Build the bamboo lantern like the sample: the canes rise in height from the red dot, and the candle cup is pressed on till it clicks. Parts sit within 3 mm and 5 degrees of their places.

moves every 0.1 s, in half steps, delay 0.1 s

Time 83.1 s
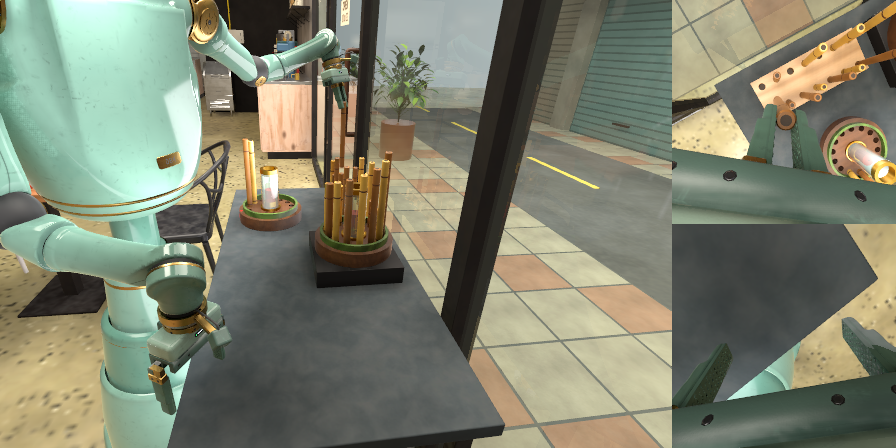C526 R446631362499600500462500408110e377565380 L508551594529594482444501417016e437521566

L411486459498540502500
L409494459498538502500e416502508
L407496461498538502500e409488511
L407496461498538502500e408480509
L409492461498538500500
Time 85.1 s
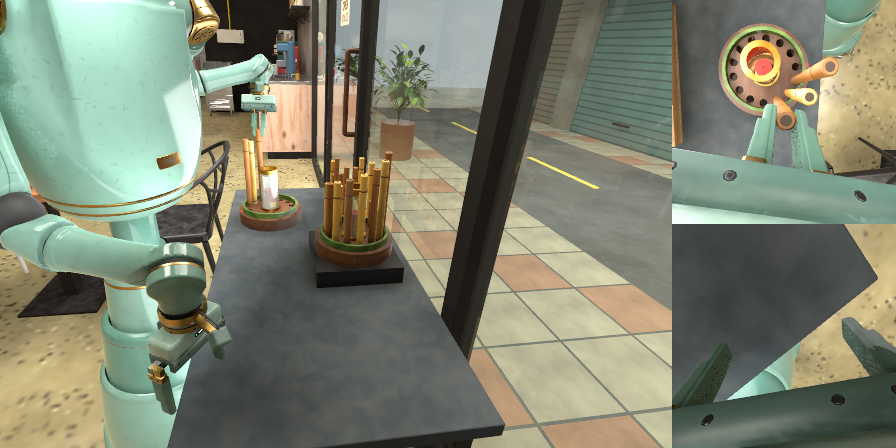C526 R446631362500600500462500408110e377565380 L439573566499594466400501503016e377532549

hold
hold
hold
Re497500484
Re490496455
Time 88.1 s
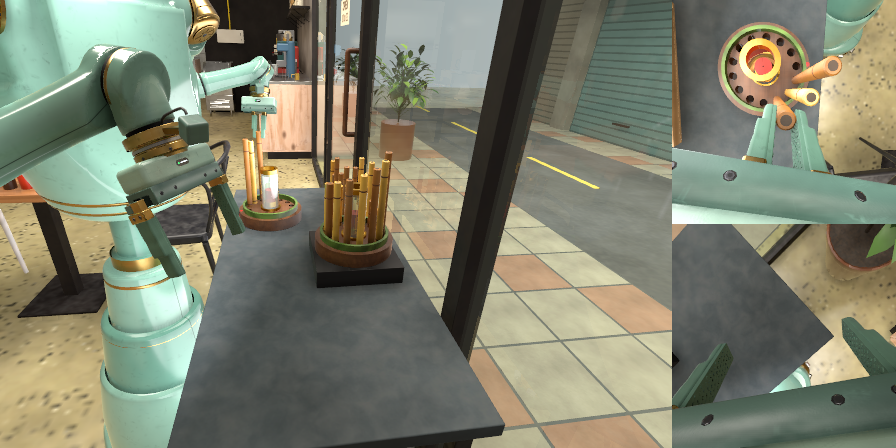C526 R463562355537592485462500408110e385537328 L439574566500594466400501503016e377534548

hold
hold
hold
L498502502
L496504506
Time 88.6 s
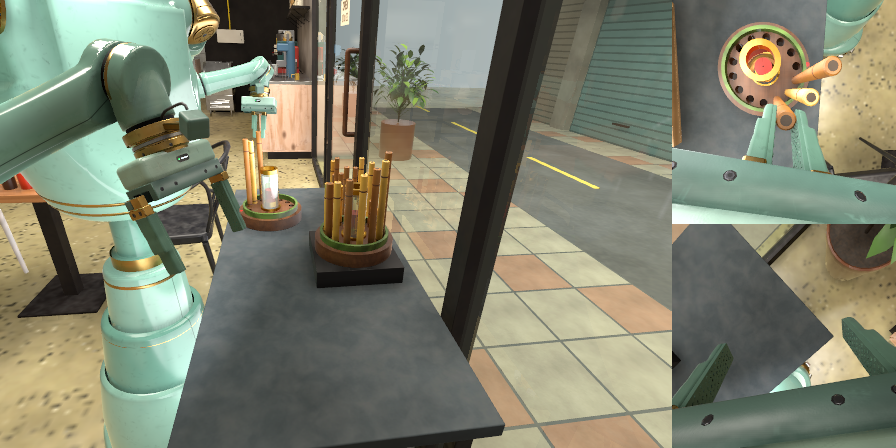C526 R463561355537592485462500408110e385537328 L439574566500594466400501503016e377534548

L496506506
L498508502
L500512500
L500512500
L500510500
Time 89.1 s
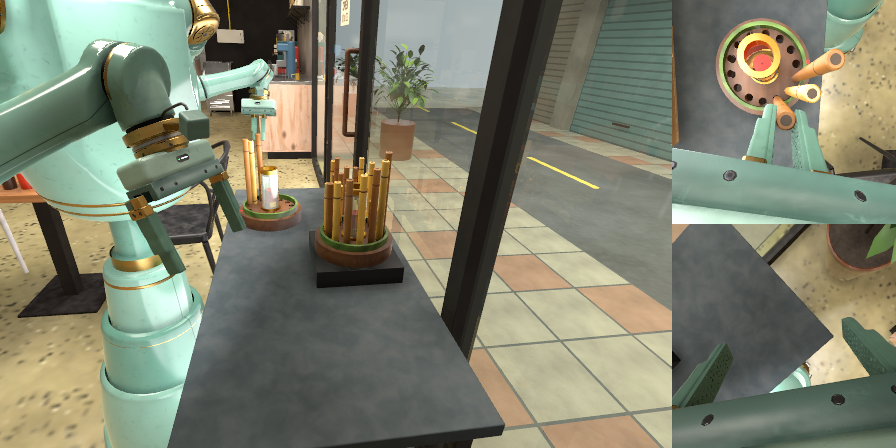C526 R463561355537592485462500408110e385537328 L438576567500594466400501503016e378535547

L500510500
L500510500
L500510500
L500510500e500500500
L498512500e496496502
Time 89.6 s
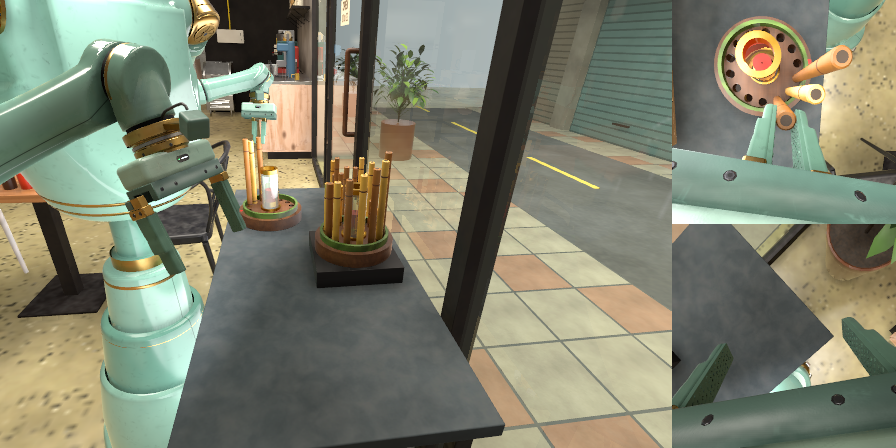C526 R463561355537592485462500408110e385537328 L438579567500594466400501503016e379537546

L498512500
L500510502
L500510502
L500510500502500502500
L498510500
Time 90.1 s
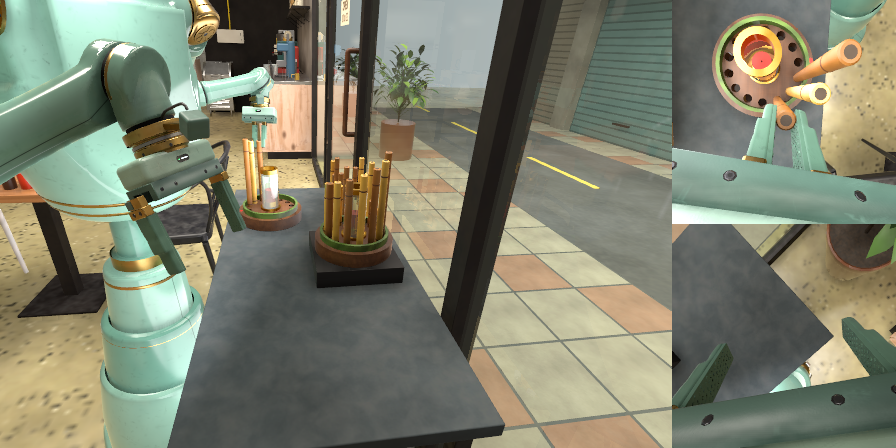C526 R463561355537592485462500408110e385537328 L438583567500594466400501503016e379538545

L498510500
L498508500
L500504502
L500500500
hold
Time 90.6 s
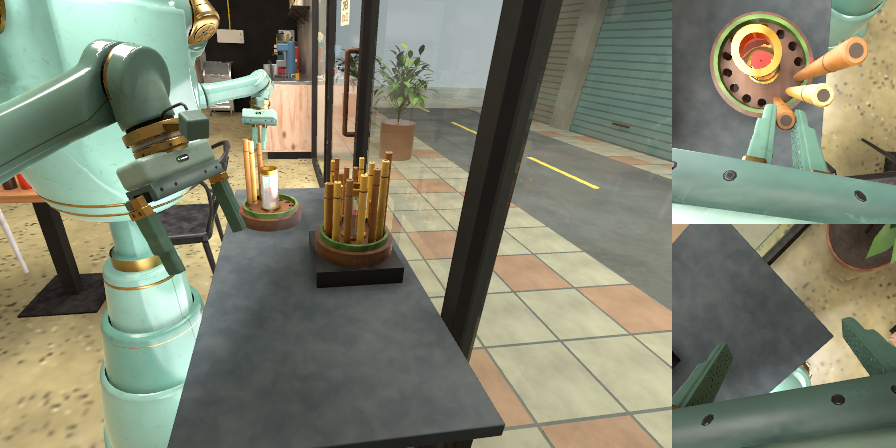C526 R463561355537592485462500408110e385537328 L438584567499594466400500503016e380539544

hold
L498500502
hold
hold
L500500502500500500515
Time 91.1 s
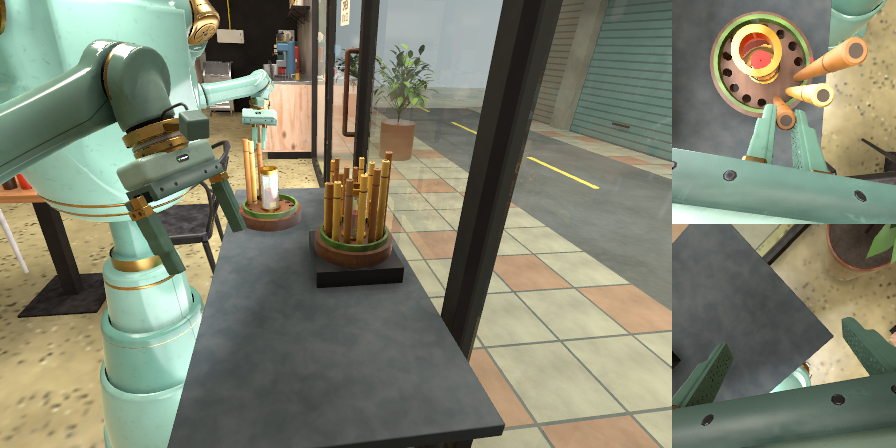C526 R463561355537592485462500408110e385537328 L438584567499594466400501503016e379539544

L500500502500500500508
L500494500
L500476498
L500460498
L504462498
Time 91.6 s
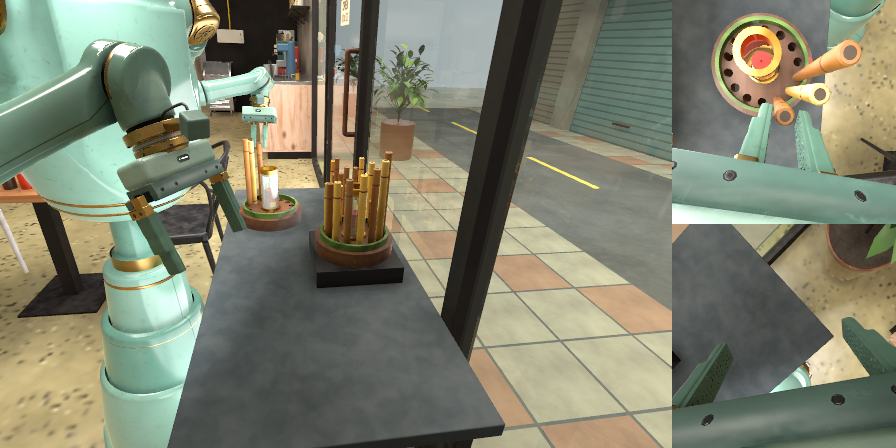C526 R463561355537592485462500408110e385537328 L438581567499594466400500503024e379538545

L516472495500500500507
L543480483
L568484473502496500500e538500527
L588486467506488500500e552508526
L600486464510478499500e560508527
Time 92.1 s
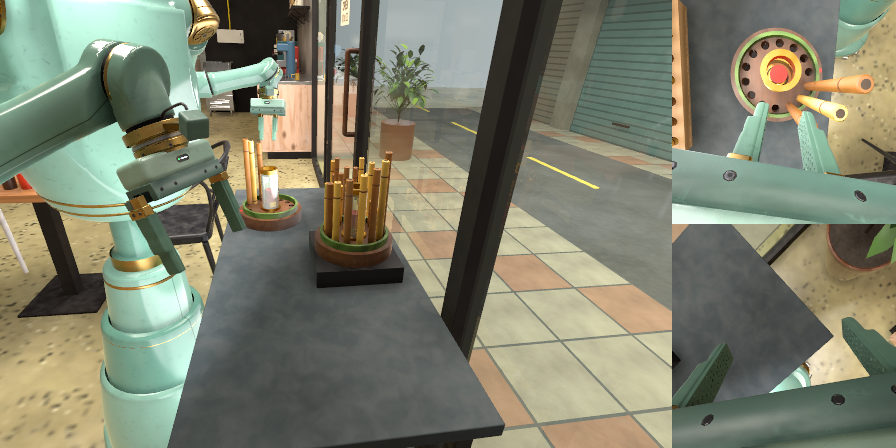C526 R463561355537592485462500408110e385537328 L449574562500595468400500501031e381533552

L604488464512474501500e568508527
L604490464514472501500e576506526
L604494464514472501500e582502526
L603498462514474501500e588496525
L603502462512474501500e594492521
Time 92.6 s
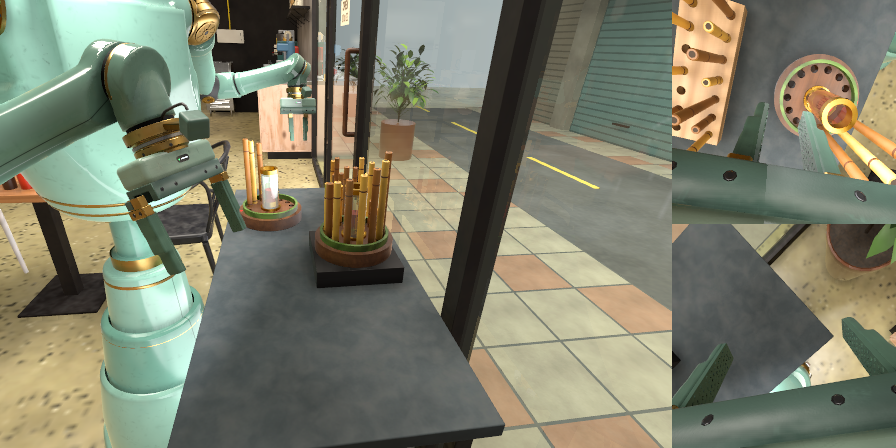C526 R463561355537592485462500408110e385537328 L477572553505598480403500477031e401534560

L602506464512472501500e599488514
L602508464512472503500e605484510
L601508462512472505500e611478503
L601510462512474505500e614472495
L601510462512474503500e613472483
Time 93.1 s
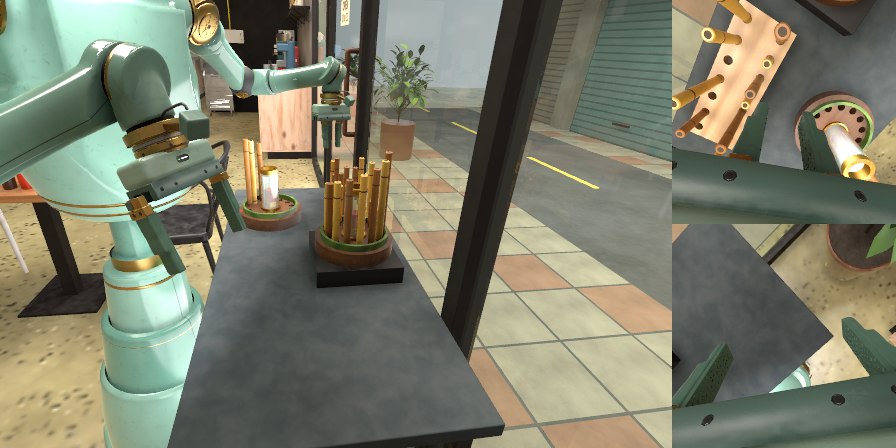C526 R463561355537592485462500408110e385537328 L504574542504600492411499454031e429529564

L600510464510474503500e610484465
L596508467508476503500e602504444
L584508469506484502500
L568508473
L545508481
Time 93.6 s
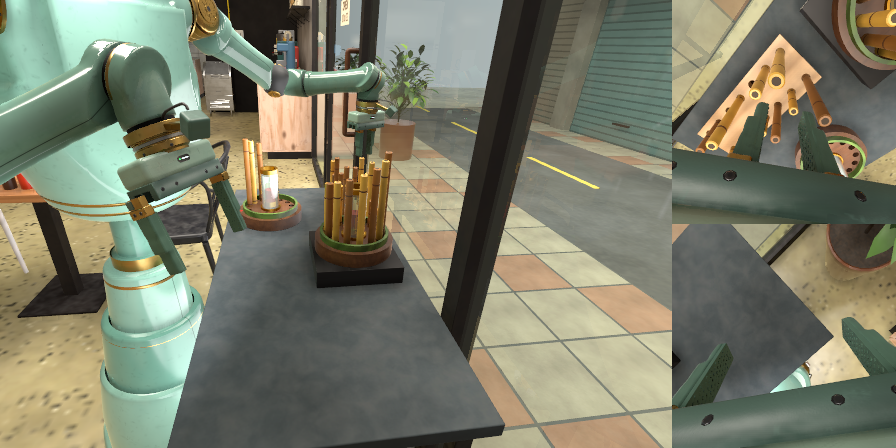C526 R463561355537592485462500408110e385537328 L528577534500600501422500437031e456527553

L525506486500502498500
hold
hold
L500500500
hold
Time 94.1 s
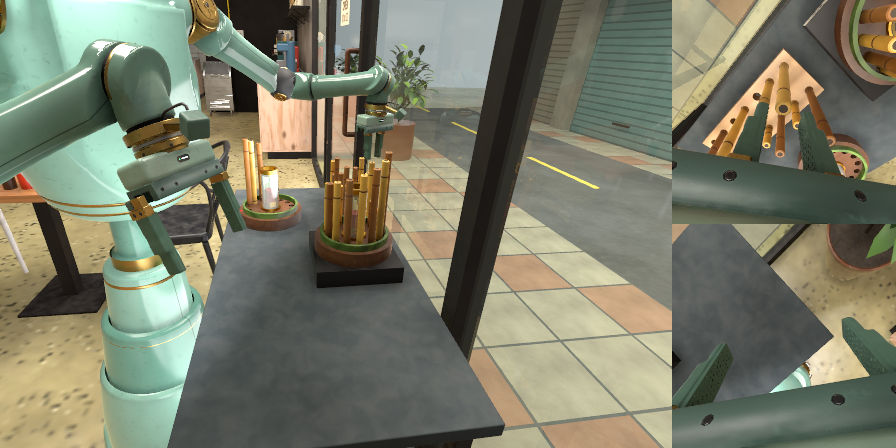C526 R463561355537592485462500408110e385537328 L533578531500600501421501438031e462528547

L500502500
L500514500
L500528500
L500538502
L500540500
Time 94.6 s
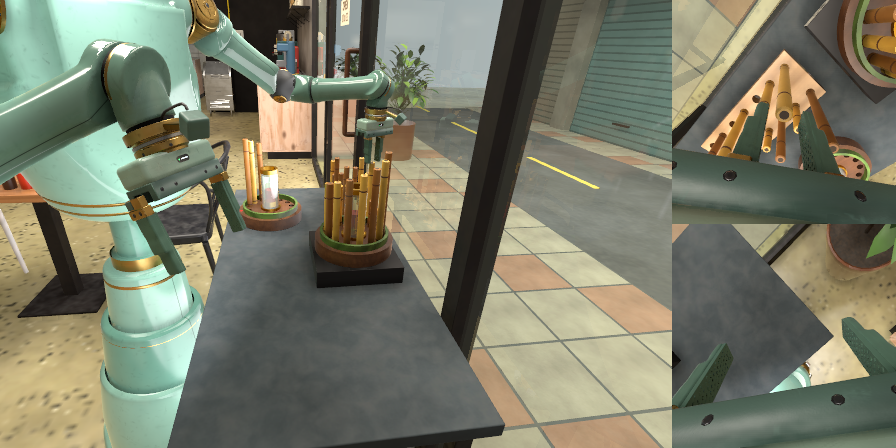C526 R463561355537592485462500408110e385537328 L533582531500600501421501438031e462530546

L500530500
L498518500
L498508500
hold
hold
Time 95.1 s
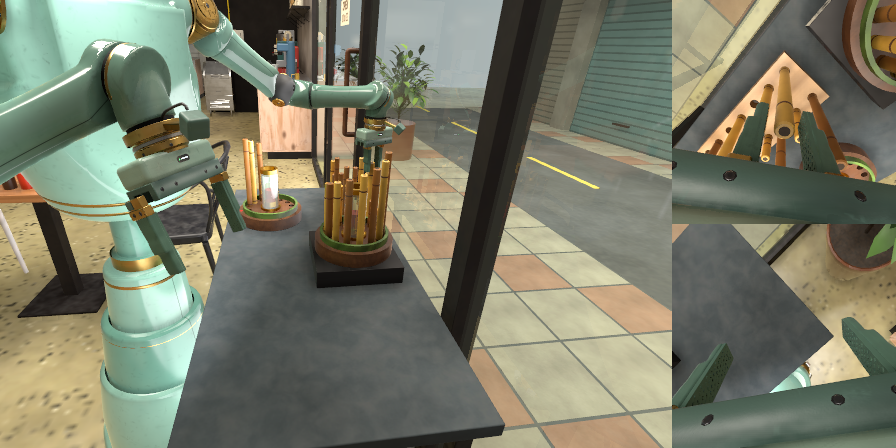C526 R463561355537592485462500408110e385537328 L533588532500600501421501438031e462532544

L500498500500500500469
hold
hold
hold
L500494500
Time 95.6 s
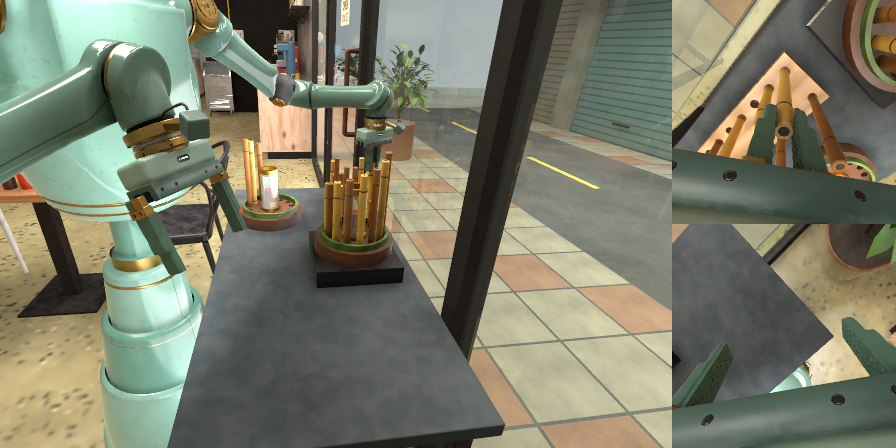C526 R463561355537592485462500408110e385537328 L533588532500600501421501438016e462532544

L500472500
L498452500
L498444500
L498450498
L491464491
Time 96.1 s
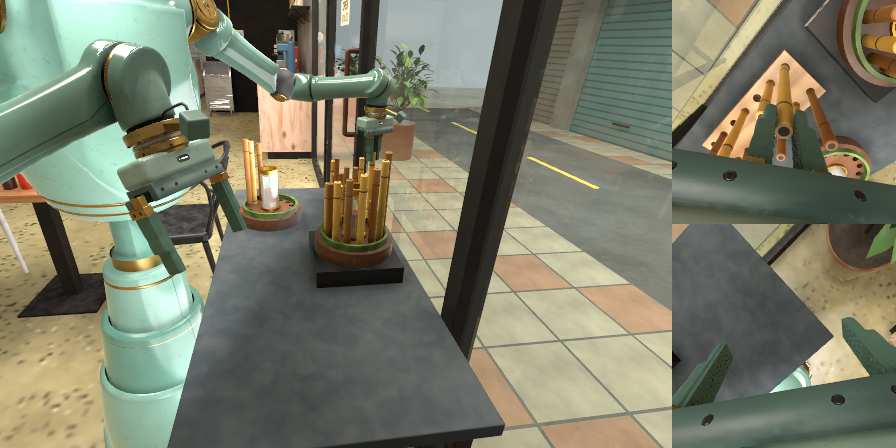C526 R463561355537592485462500408110e385537328 L533579531501600501421501438016e462529547

L476476480e487498515
L451484466498496500500
L428484455498492500500
L413486459500486500500
L404488473498480502500e448468552
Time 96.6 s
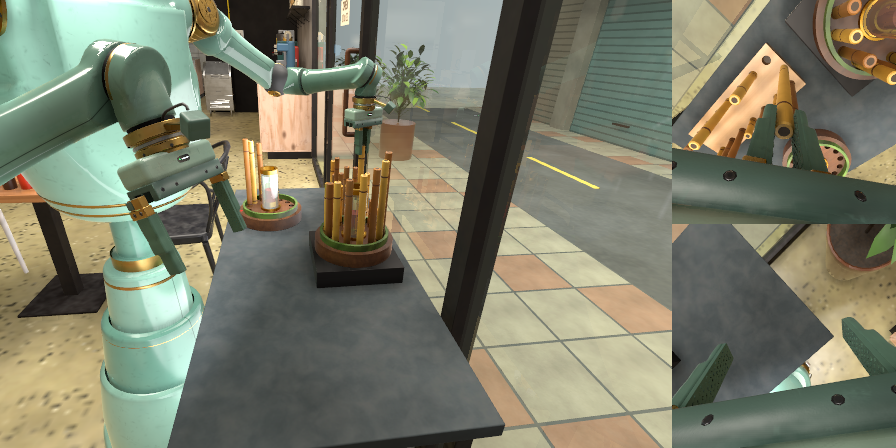C526 R463561355537592485462500408110e386537328 L521573524502600501424502435016e457526553

L400490500498476502500e434460557
L398492524498474502500e422464554
L401492542498474502500e407484543
L408494555498474504500e396508526
L413494567500474504500e389520513
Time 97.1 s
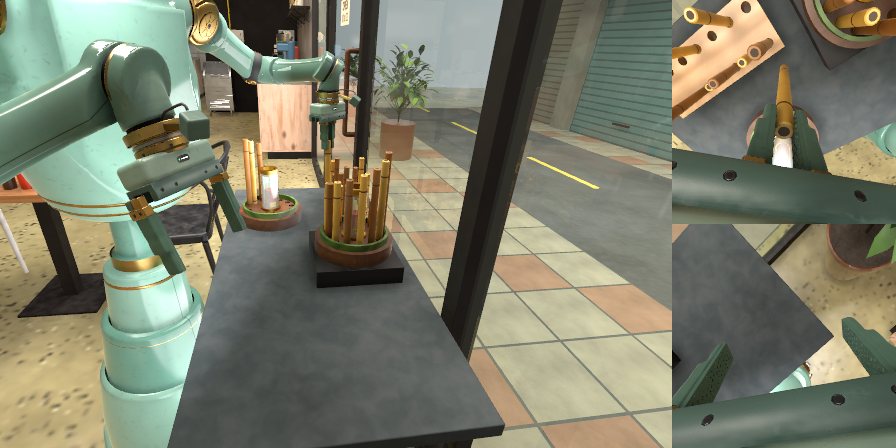C526 R463561355537592485462500408110e385537328 L496570528502600499440501420016e437519567

L415496573502474502500
L416498575502474502500
L416498575502474502500
L413498573502474502500e390510476
L413500573502474502500e393510468
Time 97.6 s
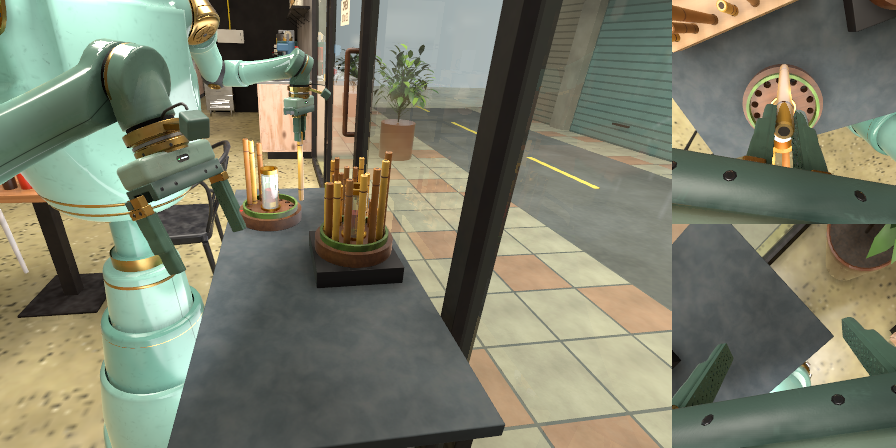C526 R463561355537592485462500408110e385537328 L473570546501600500461500408016e407524567

L413500571502474502500e403514459
L415500571502476502500e416526448
L423502566500482500500e430522449
L434506555500490500500e447514458
L451506540e466508471
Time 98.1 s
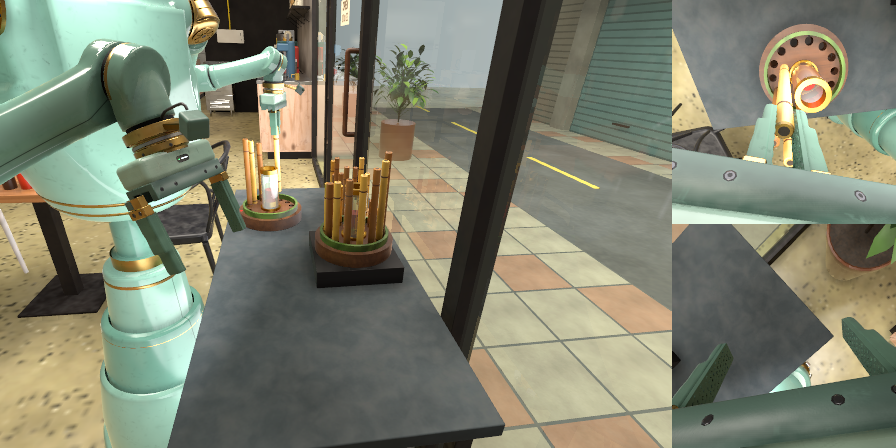C526 R463561355537592485462500408110e385537328 L452570564501600500479500402016e382529556

L468510527e480512477
L485524513e494520478
L496536504e504530476
L498534500e506530475
L500524500e505522482
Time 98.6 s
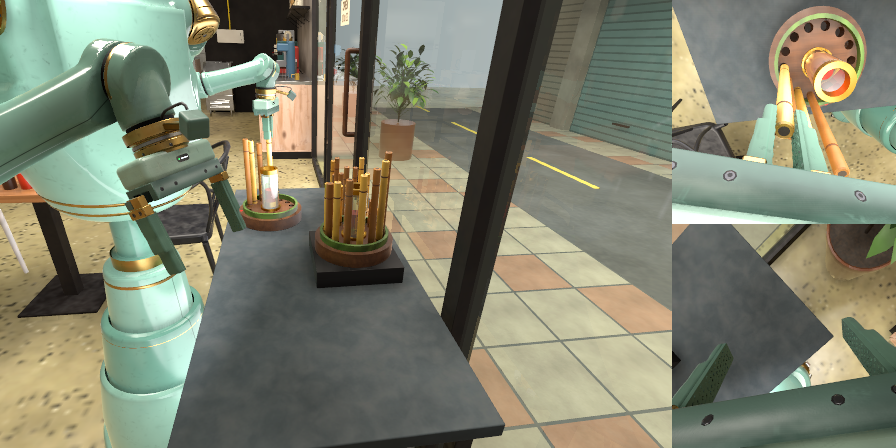C526 R463561355537592485462500408110e385537328 L446576569501600500480500402016e378534549

Le503512492
L500502500
hold
hold
L498500500
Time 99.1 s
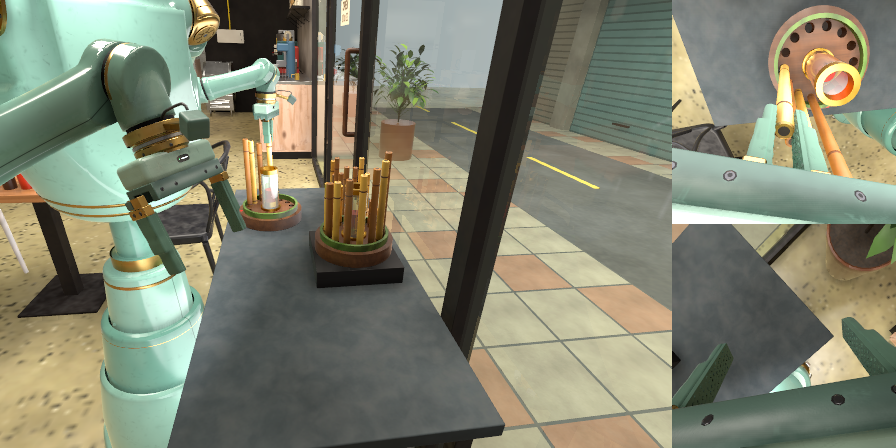C526 R463561355537592485462500408110e386537328 L446578569501600500480500402016e378537546

L496502502
L496506504
L496508502
L498510500
L500510500
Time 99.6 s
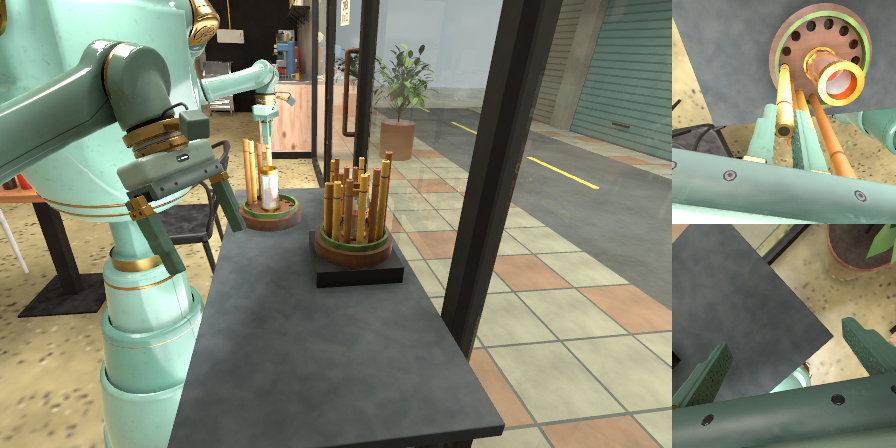C526 R463561355537592485462500408110e386537328 L446580569501600500480500402016e378538545

L500510500
L500510500
L500510500
L500510500
L500510500
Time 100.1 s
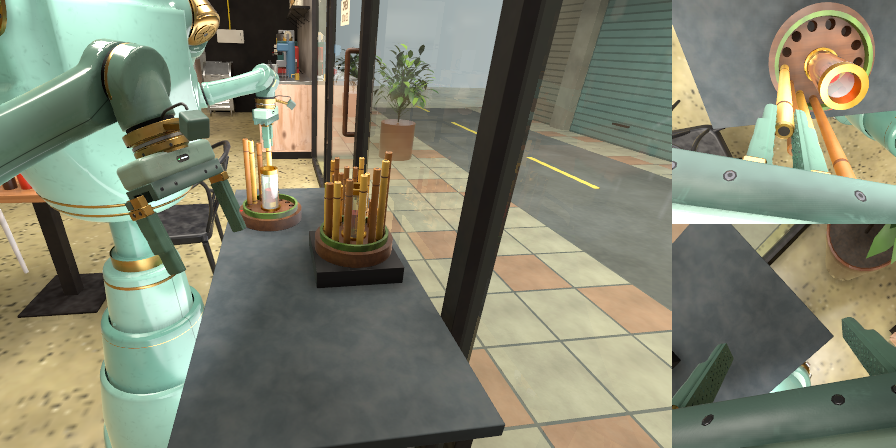C526 R463561355537592485462500408110e386537328 L446582569501600500480500402016e379540543

L498510500
L498510500
L500508500
L500508500
L500510500
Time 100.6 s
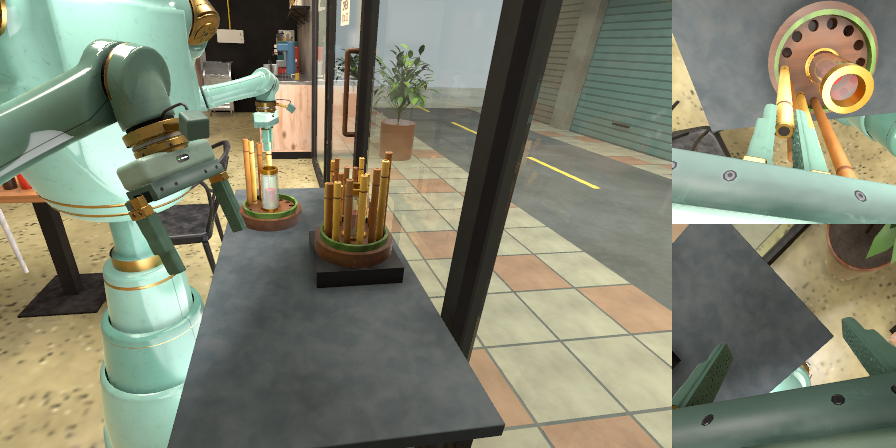C526 R463561355537592485462500408110e386537328 L446585569501600500480500402016e379542541

L500510500e507512487
L500510500
L500508500
L500506498
hold
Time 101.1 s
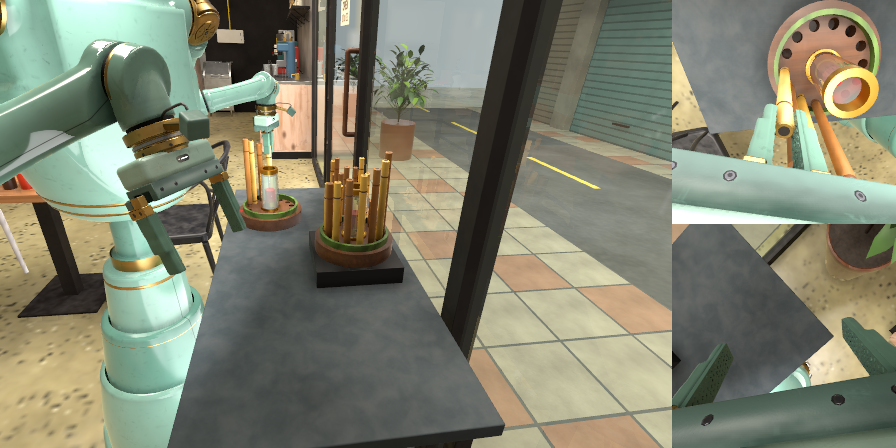C526 R463561355537592485462500408110e385537328 L446588569501600500480500402016e381544539

hold
L500498500500500500515
L500500500500500500508
hold
L498500500
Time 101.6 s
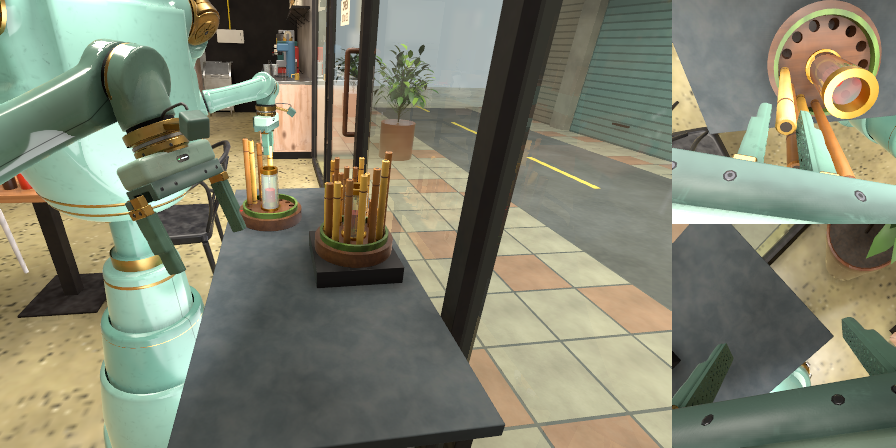C526 R463561355537592485462500408110e385537328 L446588569501600500480501402024e380544539

hold
L500486500
L500466500
L502458500
L508466497500500500507
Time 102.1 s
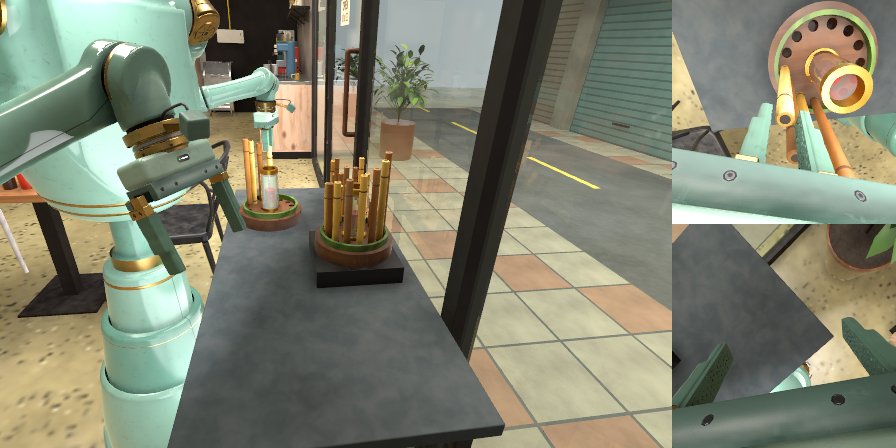C526 R463561355537592485462500408110e385537328 L446584569501600501480501402024e379542541

L525476484e514486527
L552482468498498500500e533490536
L575486456500492500500e554488548
L588488449500486500500e570486553
L592488445498484500500e582486552
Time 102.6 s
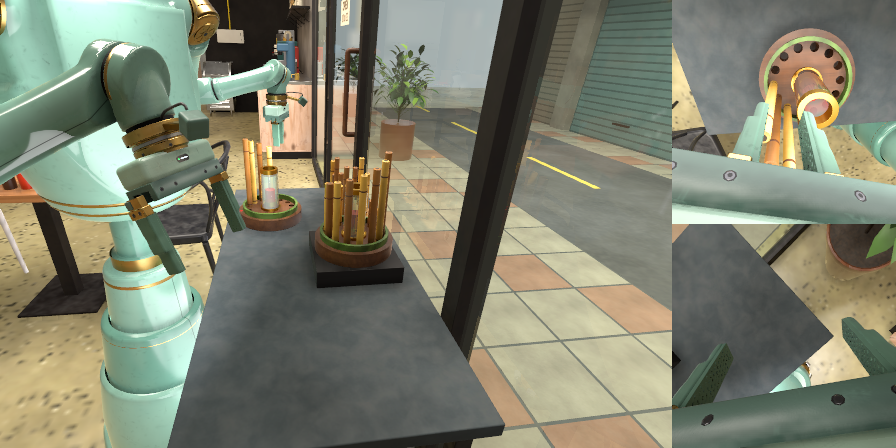C526 R463561355537592485462500408110e385537328 L458578562501600501484501401031e385537550

L594488443498484500500e592484547
L596494442500482500500e599488536
L596502442500482498500e602492524
L594506443498482498500e603494514
L594508443498482498500e605494504
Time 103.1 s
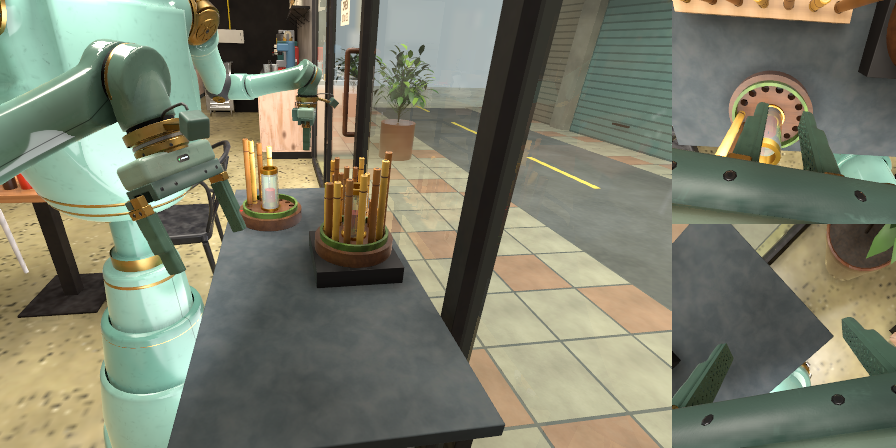C526 R463561355537592485462500408110e385537328 L483577546500600501500501400031e411533562

L596510442498484498500e606494492
L596510442500484498500e603496482
L586508449500486498500e590502473
L571508458
L552508468498498498500
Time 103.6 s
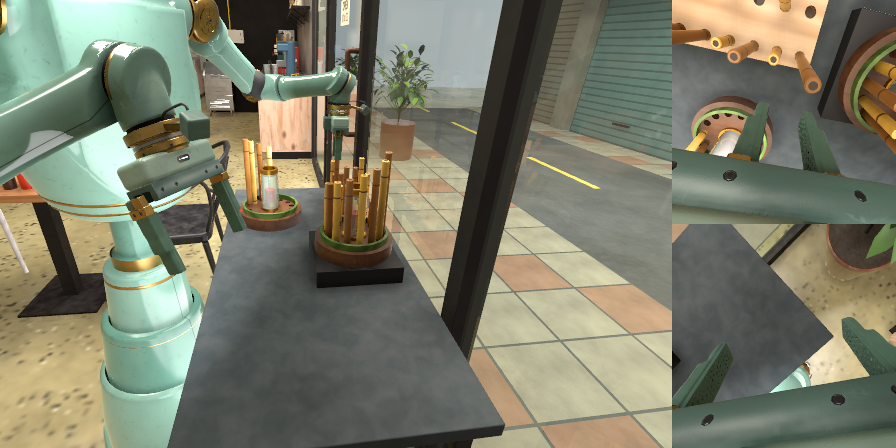C526 R463561355537592485462500408110e385537328 L507580532499600501514501401031e438532559

L533508479
L517506489
hold
L500500498500500498500
hold
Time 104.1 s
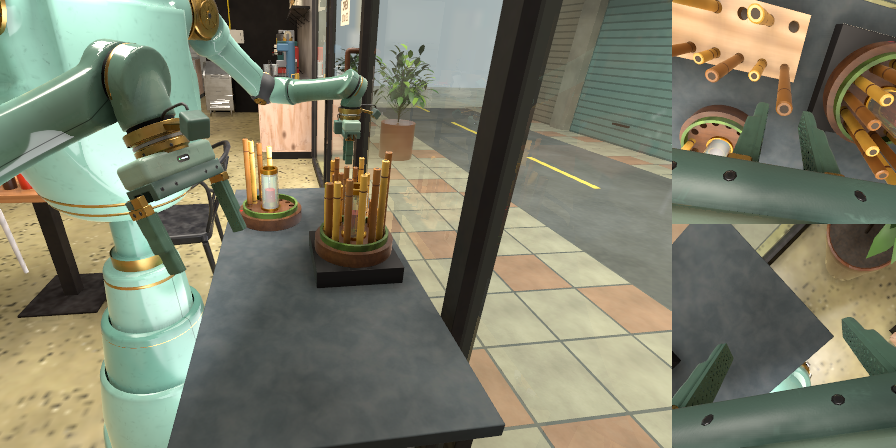C526 R463561355537592485462500408110e385537328 L513581528500600500514500401031e446533555

hold
L500508500
L500522500
L500534500
L500540500
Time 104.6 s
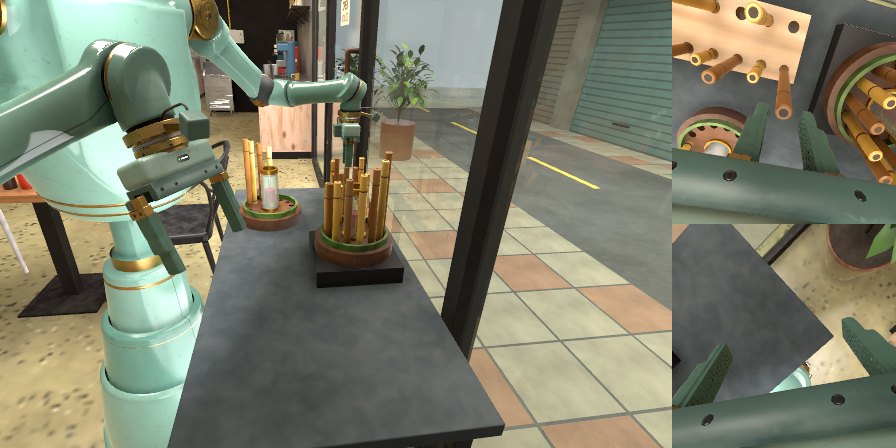C526 R463561355537592485462500408110e385537328 L513585528500600500514500401031e446534554

L498536500e491524483
L498524500e493520487
L500512500
L500504500
hold
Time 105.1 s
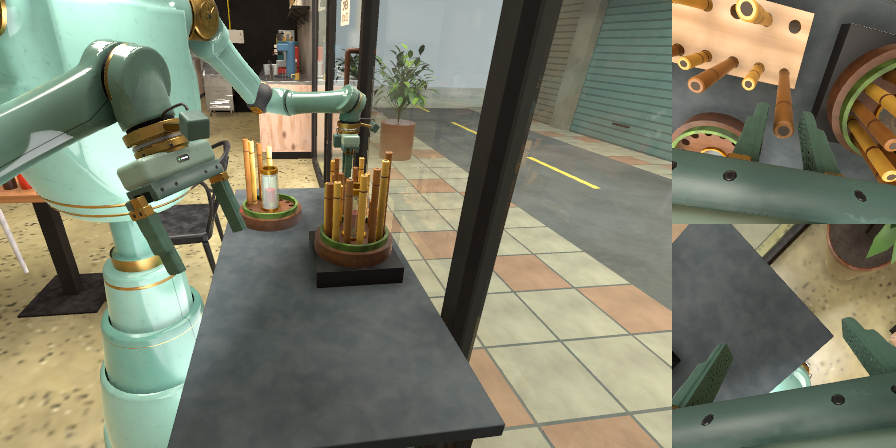C526 R463561355537592485462500408110e386537328 L513592528500600500514500401031e444539551

L498500500500500500469
hold
L500498500
hold
hold
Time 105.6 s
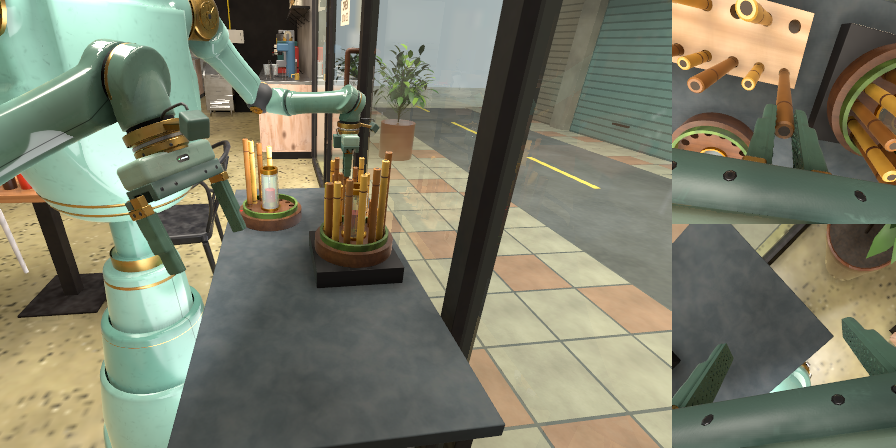C526 R463561355537592485462500408110e386537328 L513592528500600500514500401016e444539551

L500484500
L500462500
L498448500
L498446500
L494456504
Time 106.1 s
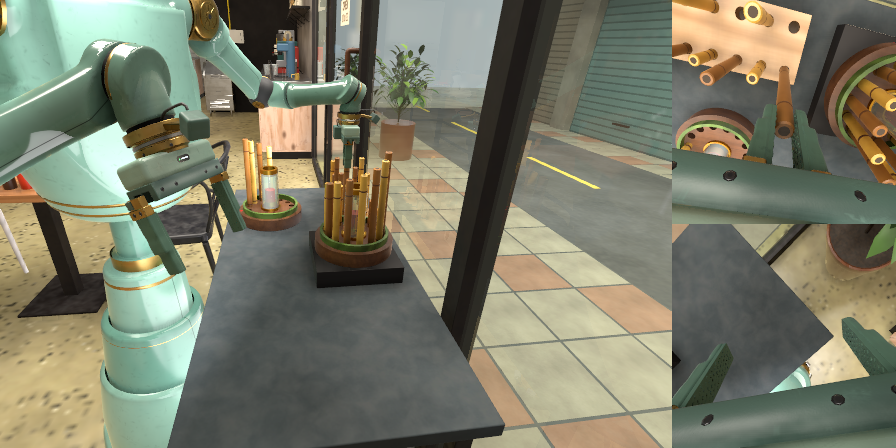C526 R463561355537592485462500408110e386537328 L513584528501600500514500401016e445536553

L485470509e489484517
L464480523500498500500e464490523
L439484541500496500500e439486535
L422484554500494500500e419488536
L412484559500492502500e408494527
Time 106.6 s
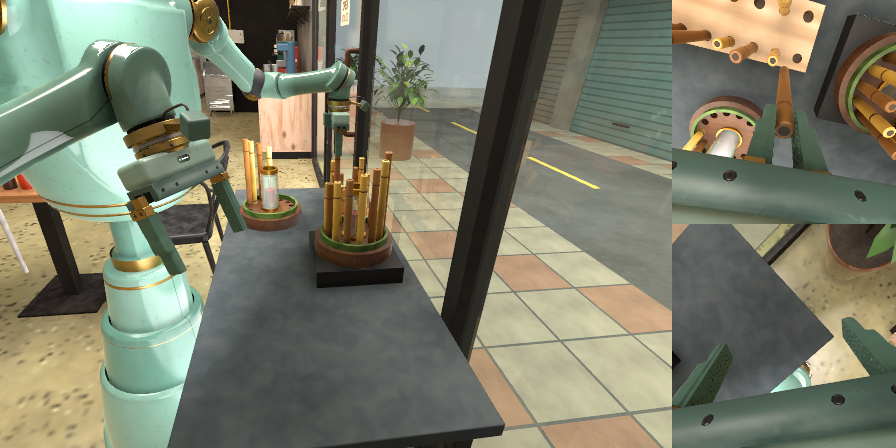C526 R463561355537592485462500408110e385537328 L504577535501600500516500401016e438530560

L410486559500490502500e403498516
L410488559500490502500e402500508
L410490561500490502500e402502500
L408492561502490502500e403504489
L408496561502490502500e404504481
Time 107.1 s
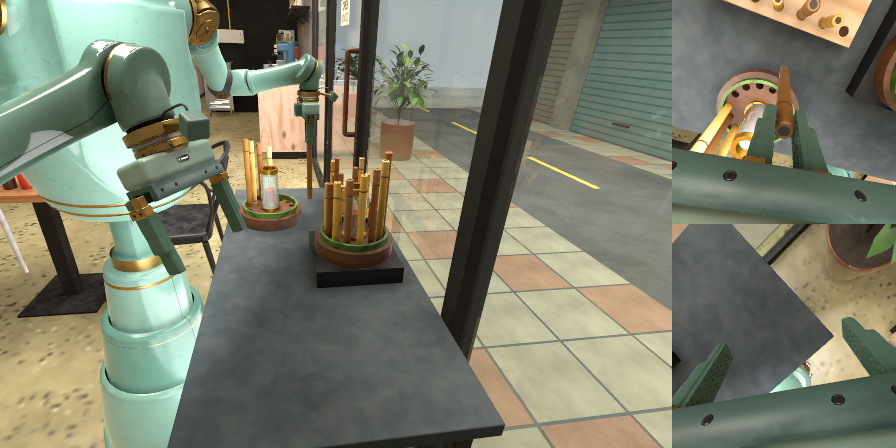C526 R463561355537592485462500408110e385537328 L480573551502600499525499403016e412531564

L408498561500490502500e408504473
L414500557500492502500e419504470
L424502550502494502500e431504469
L441506537e452506472
L460510525
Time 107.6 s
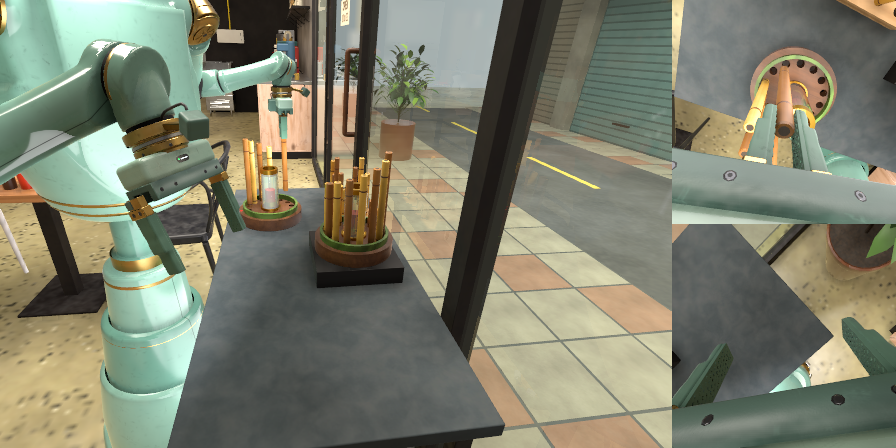C526 R463561355537592485462500408110e385537328 L458573565501600500531500405016e389532557

L479520514
L492534505
L500536500
L500528500e506528477
L500516500
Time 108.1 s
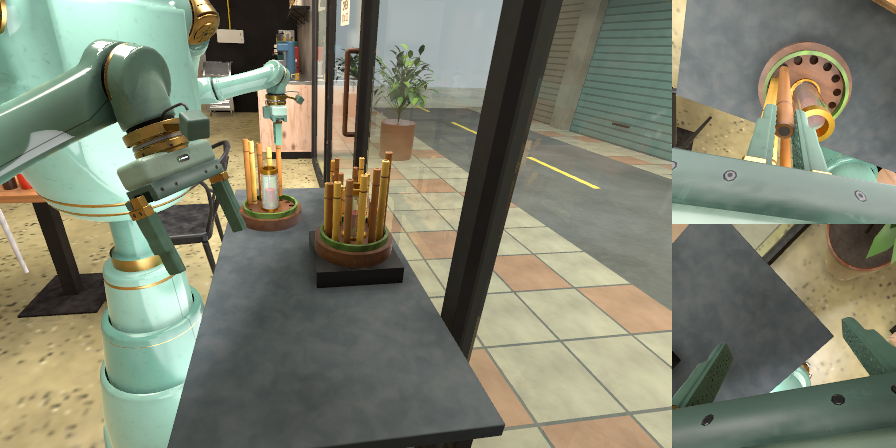C526 R463561355537592485462500408110e385537328 L455580568500600500532500405016e385537550

hold
hold
L500500500
L500502500
L498504500
